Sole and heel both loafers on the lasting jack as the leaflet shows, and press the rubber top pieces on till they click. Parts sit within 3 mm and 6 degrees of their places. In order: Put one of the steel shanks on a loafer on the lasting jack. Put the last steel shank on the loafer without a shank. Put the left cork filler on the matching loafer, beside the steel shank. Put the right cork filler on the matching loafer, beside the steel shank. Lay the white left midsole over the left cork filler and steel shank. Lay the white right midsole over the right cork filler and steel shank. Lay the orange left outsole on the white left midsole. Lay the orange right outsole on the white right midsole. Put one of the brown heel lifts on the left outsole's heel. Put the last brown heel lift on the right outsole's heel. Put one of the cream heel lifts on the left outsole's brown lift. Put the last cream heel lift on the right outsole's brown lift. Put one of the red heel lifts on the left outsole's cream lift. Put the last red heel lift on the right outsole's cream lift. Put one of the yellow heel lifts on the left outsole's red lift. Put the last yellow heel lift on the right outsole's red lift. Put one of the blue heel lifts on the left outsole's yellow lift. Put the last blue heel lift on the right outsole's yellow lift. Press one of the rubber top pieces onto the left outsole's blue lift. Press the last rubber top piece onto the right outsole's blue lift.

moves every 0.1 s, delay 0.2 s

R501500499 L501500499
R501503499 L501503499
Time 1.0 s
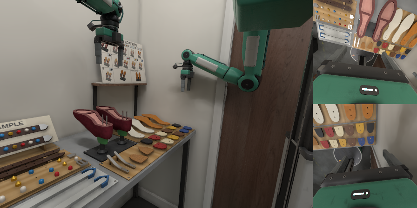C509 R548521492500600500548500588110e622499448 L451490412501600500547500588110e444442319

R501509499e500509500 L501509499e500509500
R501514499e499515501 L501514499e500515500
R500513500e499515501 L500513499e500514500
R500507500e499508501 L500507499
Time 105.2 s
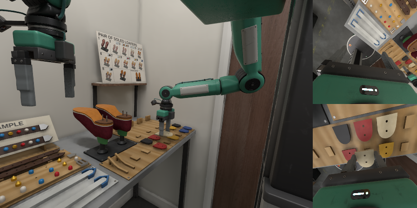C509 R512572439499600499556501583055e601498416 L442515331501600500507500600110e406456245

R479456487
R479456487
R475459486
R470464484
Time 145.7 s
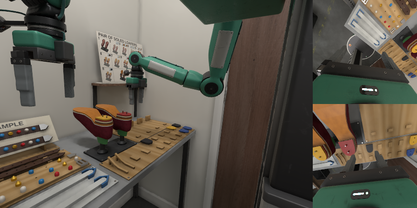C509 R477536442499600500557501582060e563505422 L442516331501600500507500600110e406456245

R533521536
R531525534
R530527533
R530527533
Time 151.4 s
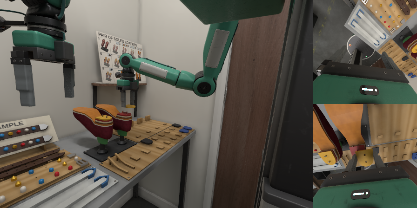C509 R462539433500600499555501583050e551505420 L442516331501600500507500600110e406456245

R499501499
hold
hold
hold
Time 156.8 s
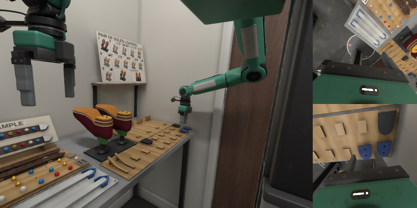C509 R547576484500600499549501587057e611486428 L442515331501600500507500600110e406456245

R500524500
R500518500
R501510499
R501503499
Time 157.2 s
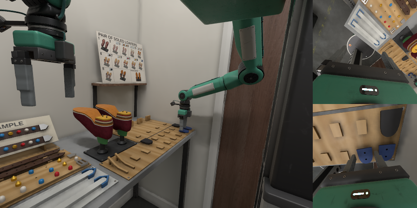C509 R547583485499600499549501587057e608489427 L442515331501600500507500600110e406456245

hold
R501500499500500500480
hold
hold
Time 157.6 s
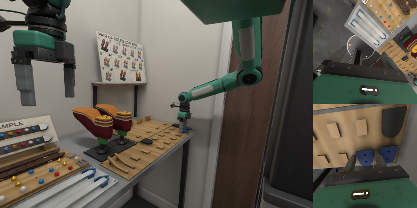C509 R547586484500600499549501587049e606490427 L442515331501600500507500600110e406456245

hold
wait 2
R499487498e505498498
R496473495
R486469486
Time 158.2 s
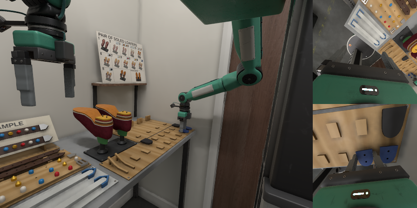C509 R546583484499600499549501587047e607490426 L442515331501600500507500600110e406456245

R475470478
R469472473500501500500
R466473471
R465473471499501500500
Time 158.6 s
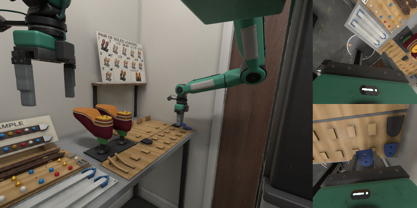C509 R536570476499600500549500587047e609489425 L442516331501600500507500600110e406456245

R465473471
R465473471500501500500
R466473471
R466472472
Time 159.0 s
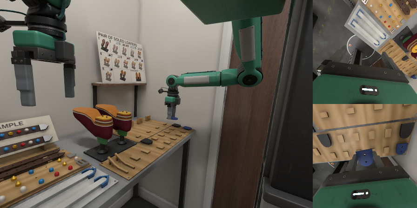C509 R520557464500600500551500586047e604493425 L442515331501600500507500600110e406456245

R465473471499501500500
R465473471
R465474471e467515496
R464478470
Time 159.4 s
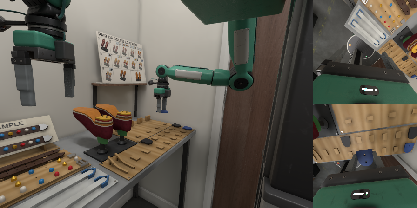C509 R505545452500600499552501586047e593498425 L442516331501600500507500600110e406456245

R463482468500501500500
R461489467
R460495466500501500500
R459500466
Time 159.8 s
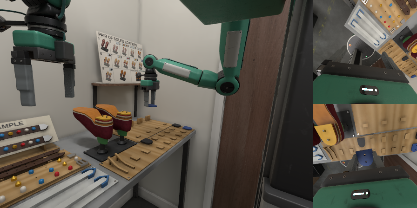C509 R490537441500600499552500585047e580502423 L442515331501600500507500600110e406457245

R459503467500501501500
R460504466
R460504466500501501500
R460504466
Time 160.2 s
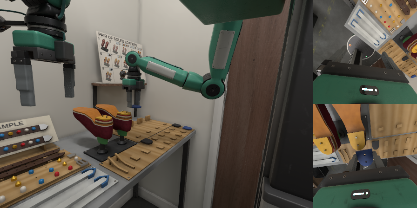C509 R469537425500600499554501584047e557507416 L442516331501600500507500600110e406457245

R461504468500501500500
R464504471
R470503475
R480502482499501501500
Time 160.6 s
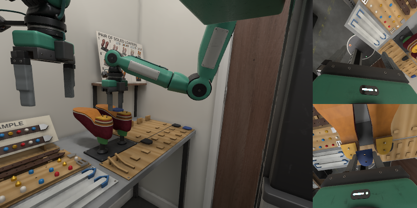C509 R451539411500600500555500584047e540508409 L442516331501600500507500600110e406457245

R488502489
R495501495
hold
hold
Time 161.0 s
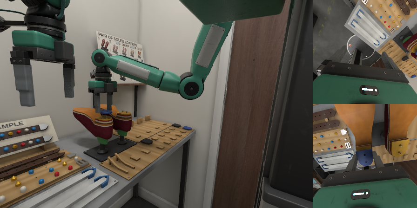C509 R444539406500600499556501583047e534507405 L442516331501600500507500600110e406457245

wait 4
R502501500
hold
hold
hold
R501505500
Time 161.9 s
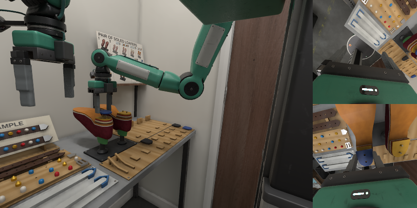C509 R444540406500600499556501583047e534507405 L442516331501600500507500600110e406457245

R500509501
R500510501501501500500
R501508500
R502507499500500500500
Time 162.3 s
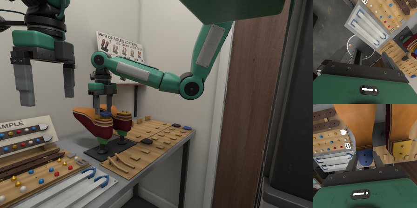C509 R444542406500600499556501583047e534507405 L442516331501600500507500600110e406457245

R501506500
R501504500
hold
hold
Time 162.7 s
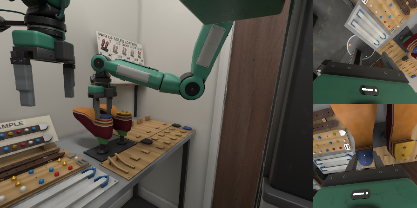C509 R444545406500600499556501583047e535507405 L442516331501600500507500600110e406457245

R501501499500500500510
hold
hold
hold
hold
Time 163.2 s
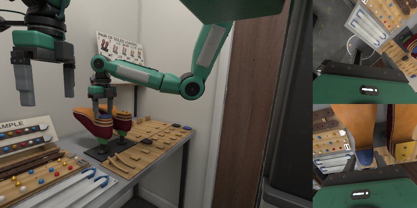C509 R444545406500600499556500583057e535507405 L442516331501600500507500600110e406457245

hold
R503486501
R506474503
R515477512
R526486522
R535493530501500499500
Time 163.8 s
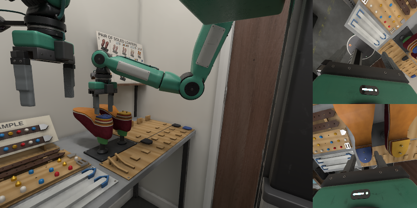C509 R445538407500600499556501583057e536507407 L442516331501600500507500600110e406457245

R540499534
R542501536
R542501537
R541501536501500499500
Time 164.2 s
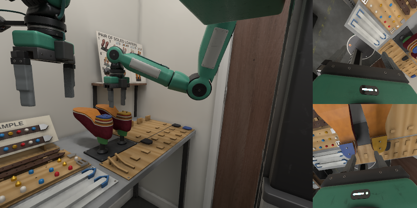C509 R461535420500600500556500583057e551508414 L442516331501600500507500600110e406457245

R542501536
R542503536
R541506536501500500500
R540510535
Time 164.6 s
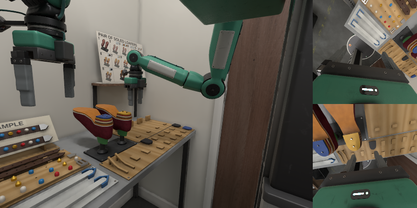C509 R480535436501600501556499583057e569505421 L442516331501600500507500600110e406456245

R540514534501500499500
R539519533
R538522533501499500500
R538523533
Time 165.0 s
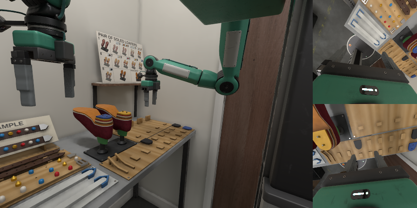C509 R497540451502600502556497583057e586500425 L442515331501600500507500600110e406456245

R538523532501500500500
R538524532
R537524532501500499500
R538523532
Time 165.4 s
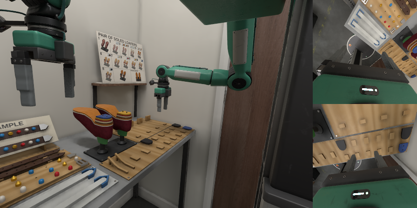C509 R512549463502600503555497583057e597495426 L442515331501600500507500600110e406457245

R538523532501500500500
R537523532
R538524532502500500500
R537523532
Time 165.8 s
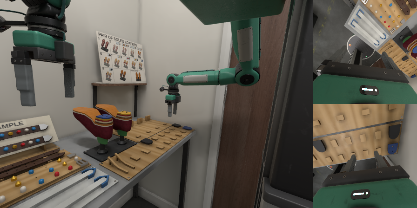C509 R531561479502600503555496583057e607489428 L442515331501600500507500600110e406457245

R537523532
R533520529501500499500
R528518524
R520512517
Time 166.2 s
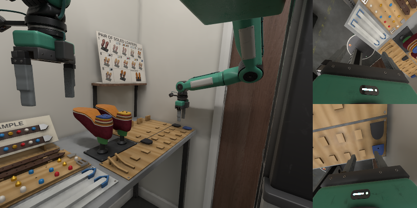C509 R548571493503600505555495583057e609486431 L442515331501600500507500600110e406457245

R513507509
R506503504
R503502501
hold
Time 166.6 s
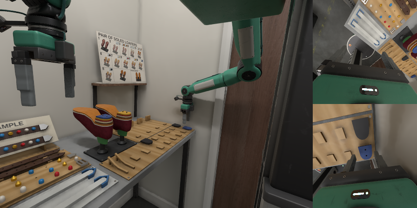C509 R555576499503600505555494583057e609485432 L442515331501600500507500600110e406457245

hold
R500500499
hold
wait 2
R500500499
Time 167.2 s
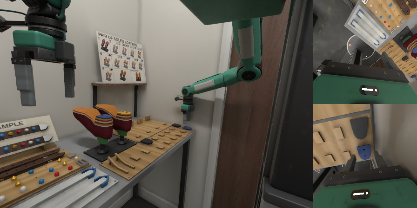C509 R555576500503600505555494583057e609485432 L442515331501600500507500600110e406457245

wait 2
R500513499
R500524500
R499524500
R500518499
R500510499
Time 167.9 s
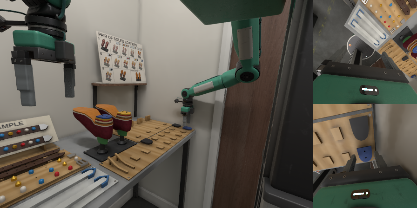C509 R555582500503600505555494583057e605488432 L442515331501600500507500600110e406457245

hold
hold
R501500499501500500480
hold
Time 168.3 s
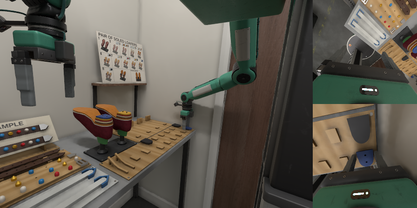C509 R555586500503600505555494583057e603489432 L442515331501600500507500600110e406457245

hold
hold
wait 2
R499487498
R496474495
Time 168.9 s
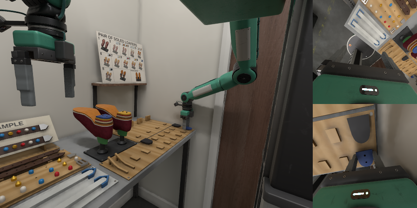C509 R555586500503600506555493583048e604489431 L442515331501600500507500600110e406457245

R485471487
R474475478
R466477473
R464477472
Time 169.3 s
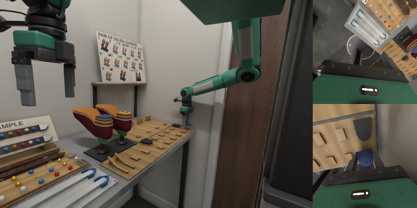C509 R550575496503600506555493583048e608487431 L442515331500600500507500600110e406457245

R463477471
R463478471e488510494
R464478471
R464478470
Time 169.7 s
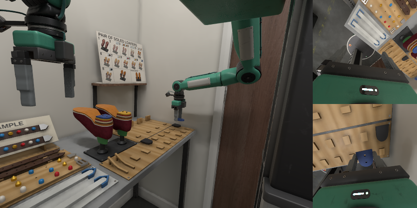C509 R534565484503600506555493583048e605490429 L442515331501600500507500600110e406456245

R463477471
R463478471
R463477471
R464478471
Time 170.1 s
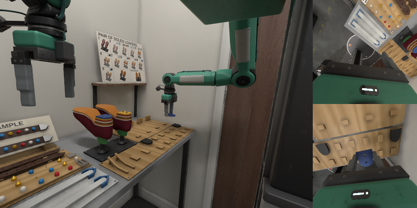C509 R517555472503600506555493583048e597495428 L442516331501600500507500600110e406456245

R464478471
R464478471
R463479470
R462482470
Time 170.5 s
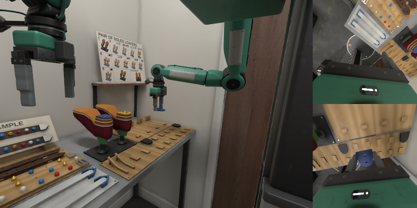C509 R500545460503600506555493583048e584499427 L442516331501600500507500600110e406456245

R461487469
R461492468
R461498468
R460503468
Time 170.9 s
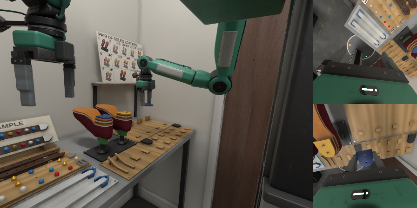C509 R482537447503600506555493583048e567504425 L442515331501600500507500600110e406456245

R464505472
R470505476
R480504483
R488502490
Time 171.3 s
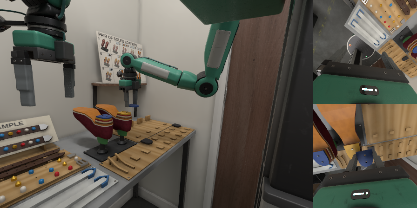C509 R465538434504600506555493583048e551506419 L442516331501600500507500600110e406456245

R495502495
hold
hold
R501500500
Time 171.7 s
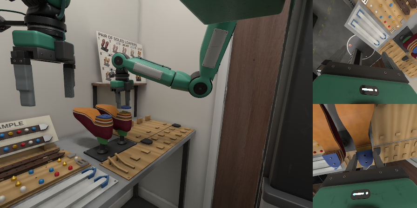C509 R460539431503600506555493583048e548506418 L442516331501600500507500600110e406456245

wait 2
R501505500500501500500
R500510501500502500500
R500511501500502500500
R501509500
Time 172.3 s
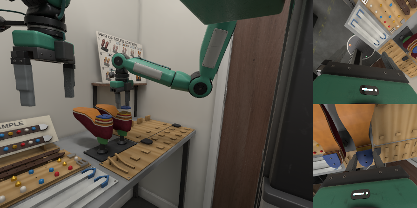C509 R460540431503600506556493583048e548506418 L442516331501600500507500600110e406456245

R501507500
R501507500
hold
hold
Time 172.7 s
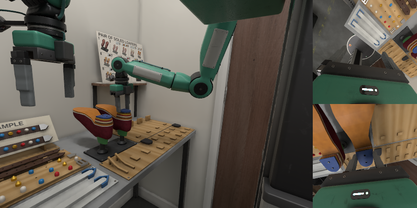C509 R460544431504600506557493582048e548506417 L442516331501600500507500600110e406456245

hold
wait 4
R501501500500500500510
hold
hold
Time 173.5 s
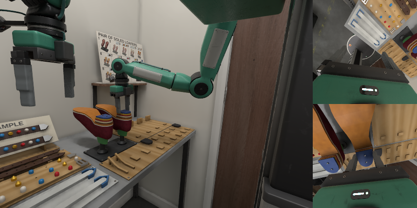C509 R460545431504600506557493582048e548506417 L442516331501600500507500600110e406456245

hold
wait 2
R503487500
R506475501
R517477503499500501500
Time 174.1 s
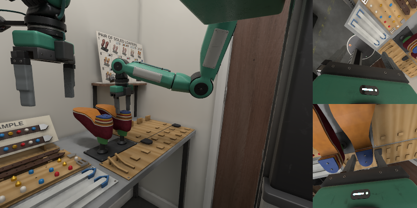C509 R460545431504600506557493582058e548506417 L442516331501600500507500600110e406456245

R530486505498499501500
R542494508497499501500
R548501510497499502497
R546513509497499502500
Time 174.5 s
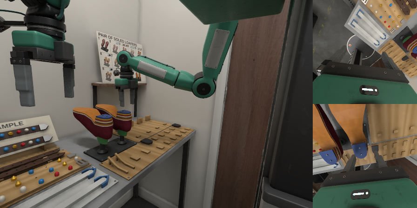C509 R469535433502600504556496583058e559506419 L442516331501600500507500600110e406456245

R541524508498499501500
R527537506499500501500
R514547503
R506552500
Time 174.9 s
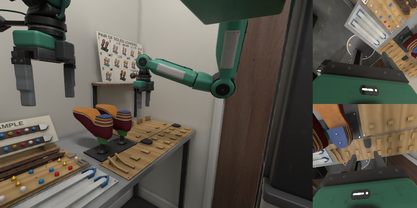C509 R488542436499600500555500583055e578505418 L442515331501600500507500600110e406456245

R502551500500500500500
R501545500
R501538500
R500526499
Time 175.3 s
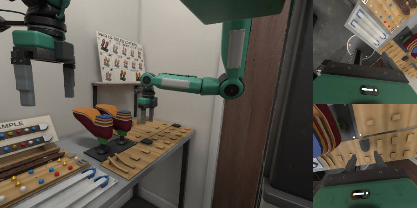C509 R490565437500600499556501583055e580506414 L442516331501600500507500600110e406456245

R500516499
R501508499
R501503500
hold
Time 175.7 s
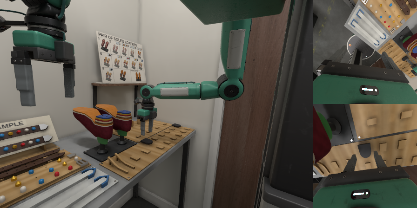C509 R490575437499600500556501583055e579507412 L442516331501600500507500600110e406456245

hold
hold
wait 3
R501513499
R501524499
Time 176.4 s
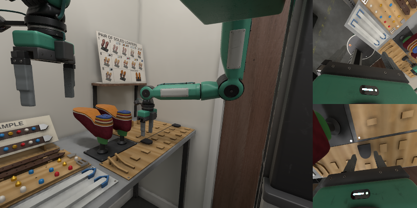C509 R490575437499600500556501583055e579507413 L442516331501600500507500600110e406456245

R500524500
R500518500
R501510499
hold
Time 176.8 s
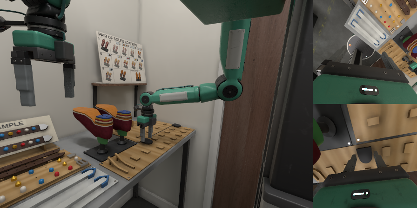C509 R490584437499600500556501583055e576507411 L442516331501600500507500600110e406456245

hold
R501501500500500500480
hold
hold
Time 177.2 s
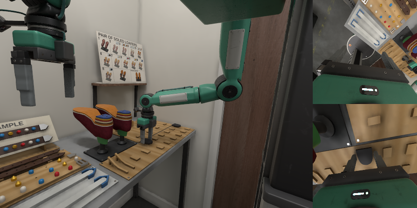C509 R490585437499600500556501583055e576508411 L442516331501600500507500600110e406456245

hold
hold
hold
hold
hold
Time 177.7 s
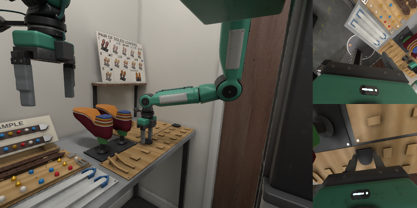C509 R490585437499600500556501583043e576508411 L442516331501600500507500600110e406456245

hold
hold
R501485499500500500504
R501469499
R502458500
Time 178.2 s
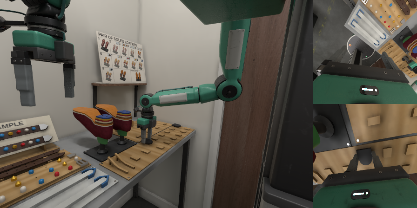C509 R490582437499600500556501583042e577507411 L442516331501600500507500600110e406456245

R502452500
R501449500
R500449499
R499448498
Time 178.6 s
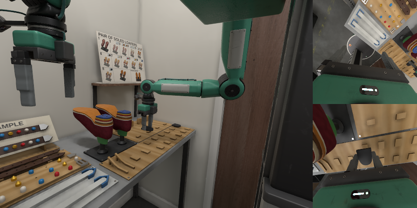C509 R490562437499600500556501583042e580506414 L442516331501600500507500600110e406456245

R495450496
R485459489
R475470481
R466485474
